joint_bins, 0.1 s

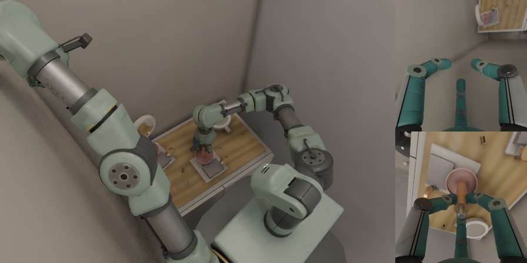R joints 66 41 -81 109 105 -107 118, 454 -187 151, 0 1 -100, 96 -30 -1, 18, tips 0 -16 146, 15 8 146, -15 10 146. L joints 142 -10 125 24 -65 -134 61, 585 154 772, 41 -20 -89, -89 -30 -34, 40, tips 0 28 147, 24 -14 146, -24 -14 147. Torso joints 494. Base. Camera 36 236 1265, 38 -35 -86, -69 -72 -2

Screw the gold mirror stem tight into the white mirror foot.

131 128 124 128 128 131 161 6 128 124 131 133 131 134 123 131 134 128 128 128 128 128 128 128 72 128 128 128 128 128 128 128 128 128 128 128 128 128
